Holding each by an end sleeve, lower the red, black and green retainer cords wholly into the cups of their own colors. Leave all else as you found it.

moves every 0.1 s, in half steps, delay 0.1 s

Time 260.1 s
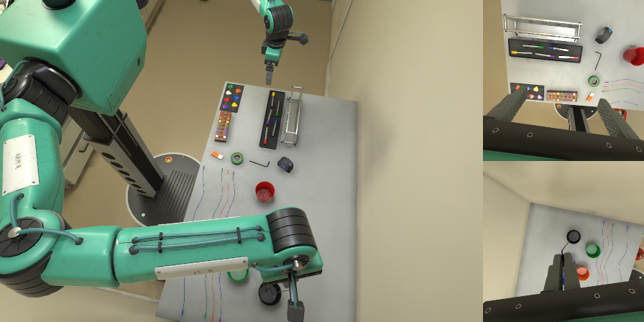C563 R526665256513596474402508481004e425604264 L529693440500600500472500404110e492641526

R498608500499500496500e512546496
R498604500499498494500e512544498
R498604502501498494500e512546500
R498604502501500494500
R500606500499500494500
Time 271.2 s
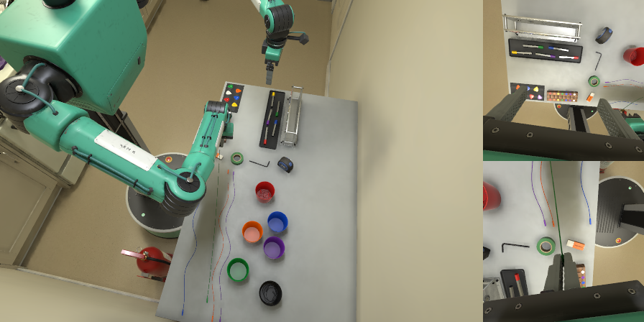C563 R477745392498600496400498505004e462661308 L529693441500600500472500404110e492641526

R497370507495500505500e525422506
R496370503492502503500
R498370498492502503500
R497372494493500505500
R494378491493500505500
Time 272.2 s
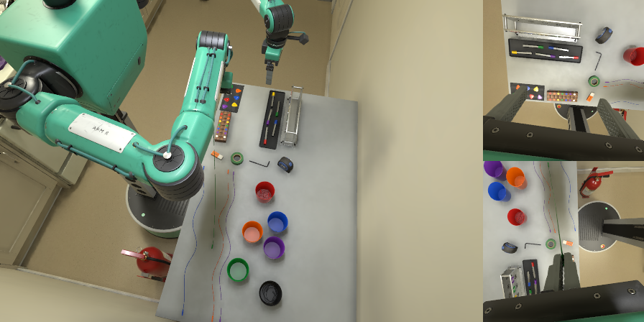C563 R477678386491598484401492508004e467621304 L529693441500600500472500404110e492641526

R492430414492500503500e454422440
R492442400492502501500e440428429
R491452390492502501500e430438426
R491454382492502501500e423454423
R491458380492500501500e416454428
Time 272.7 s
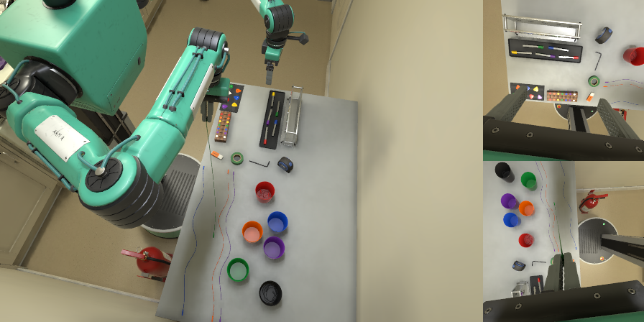C563 R475661360489597477401491510004e452602287 L529693441500600500472500404110e492641526

R492460384494500501500e415460437
R491456392494502499500e415458447
R493450402494502499500e420460458
R494444410494500499500e427458473
R497442419494500501500e436464480
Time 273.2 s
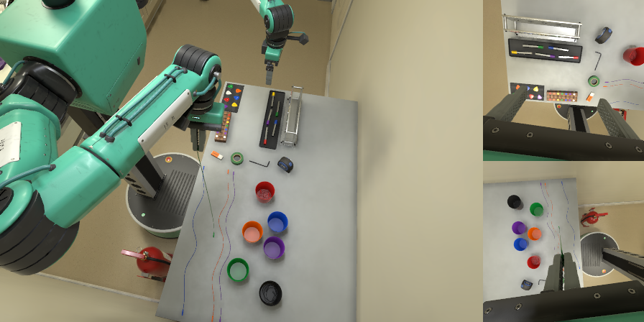C563 R474651332489596473401492511004e427591270 L529693440500600500472500404110e492641526

R501438429e442462489
R506436434496502501500e447454498
R509438440e458460503
R513440443e468470503
R518442445e477470510
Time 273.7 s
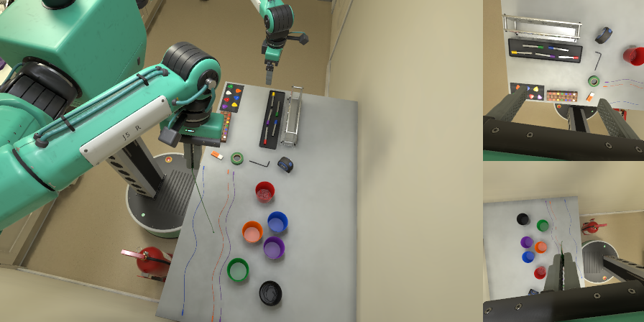C563 R475632310488595470401491512004e410579267 L529693440500600500472500404110e492641526

R524448446e487476510
R528452447500502500500e501488508
R531458451502502502500e511496506
R531466453e515498508
R530474457500500502500
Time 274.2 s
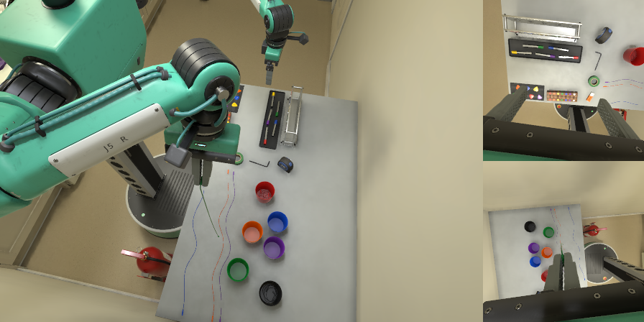C563 R483619295486595472401490513004e407575269 L529693440500600500472500404110e492641526

R528482461502500502500
R527490463
R523496466502500500500
R522500470
R520504473500502502500
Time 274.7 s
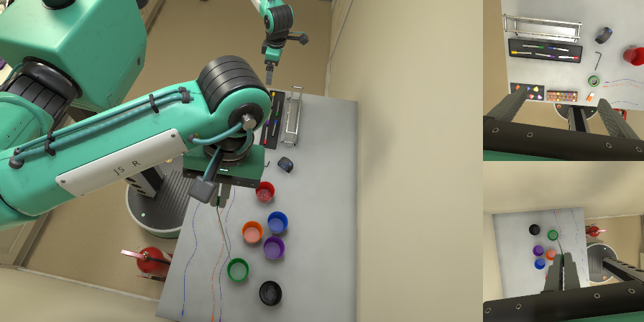C563 R490616285485595474402488513004e410576270 L529693440500600500472500404110e492641526

R520504475
R519500477502500500500e518500509
R510498488
hold
hold
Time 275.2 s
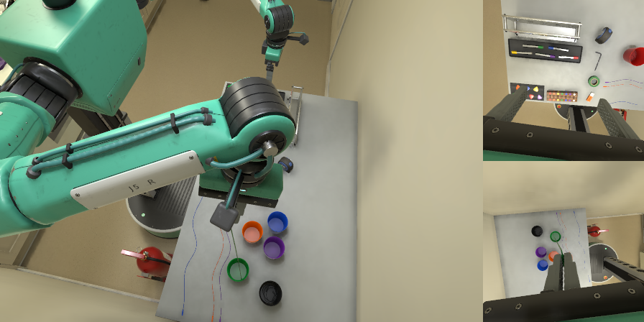C563 R496617279484595475402487514004e414576271 L529693440500600500472500404110e492641526

hold
hold
hold
hold
R496500503
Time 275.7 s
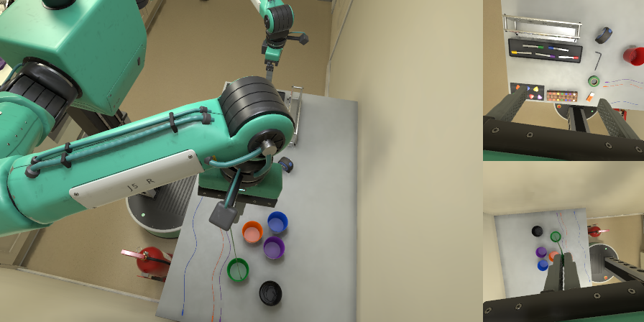C563 R496617279484595475402487514004e414576271 L529693440500600500472500404110e492641526

hold
hold
hold
hold
hold
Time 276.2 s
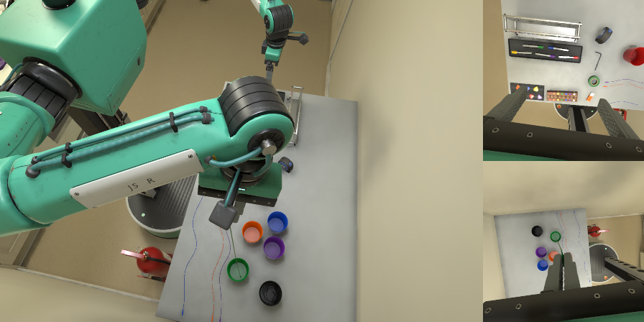C563 R496617279484595475402487514004e414576271 L529693440500600500472500404110e492641526

hold
hold
hold
hold
hold
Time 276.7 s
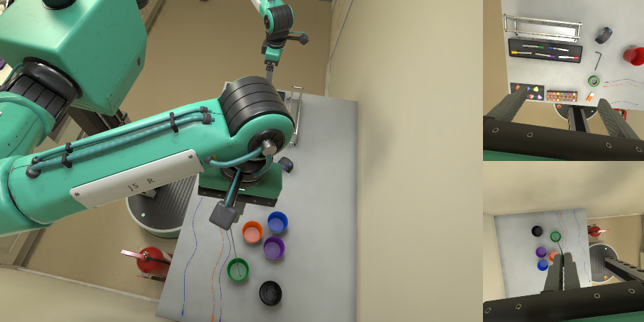C563 R496617279484595475402487514004e414576271 L529693440500600500472500404110e492641526

hold
hold
hold
hold
hold
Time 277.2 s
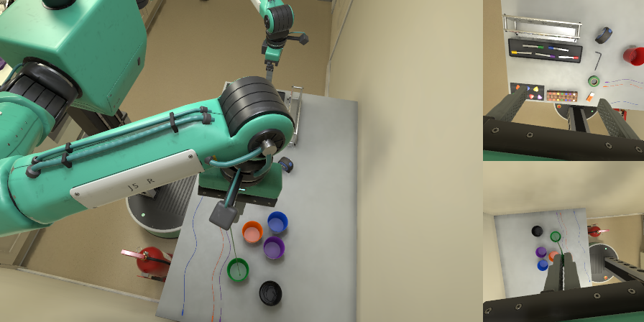C563 R496617279484595475402487514004e414576271 L529693440500600500472500404110e492641526

hold
hold
hold
hold
hold
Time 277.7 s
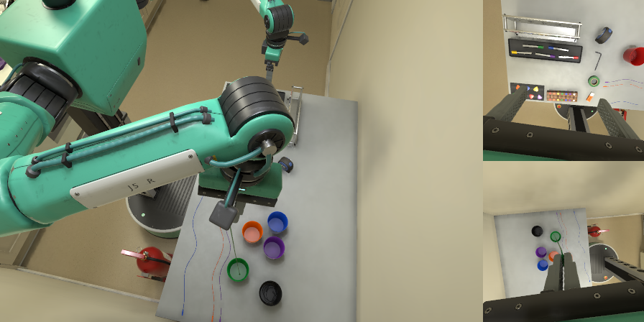C563 R496617279484595475402487514004e414576271 L529693440500600500472500404110e492641526

hold
hold
hold
hold
hold
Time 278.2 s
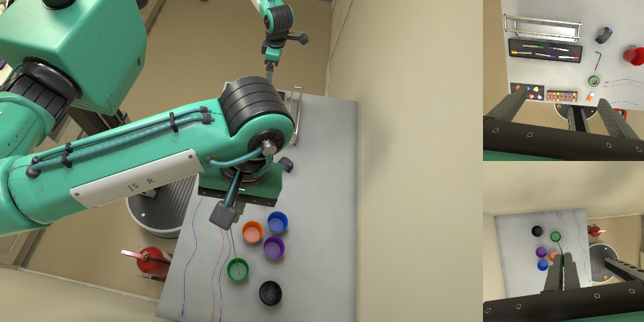C563 R496617279484595475402487514004e414576271 L529693440500600500472500404110e492641526

hold
hold
hold
hold
hold
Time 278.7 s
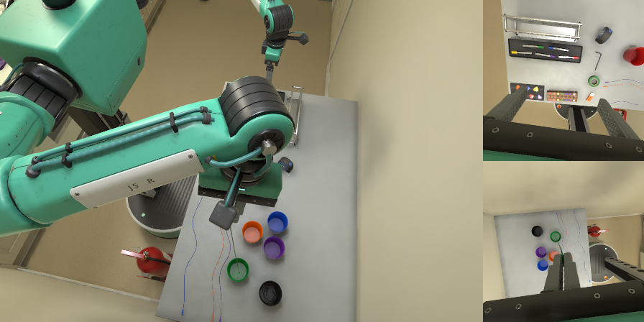C563 R496617279484595475402487514004e414576271 L529693440500600500472500404110e492641526

hold
hold
hold
hold
hold
